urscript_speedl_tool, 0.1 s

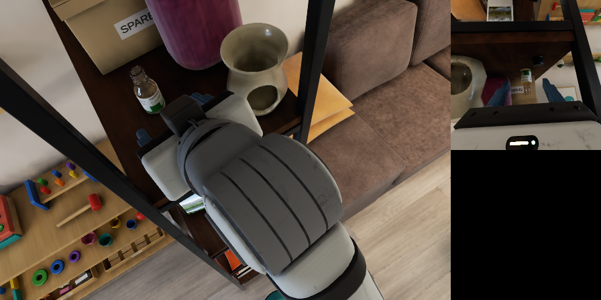R -108 327 213, -49 56 67, -80 0 -60, 70. Camera 2023, -12 88 45, 99 13 0

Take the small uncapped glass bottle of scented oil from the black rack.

speedl(in_tool([-0.038, -0.001, 0.065, 0.00, 0.00, 0.00]), a=5)
rq_move(93)
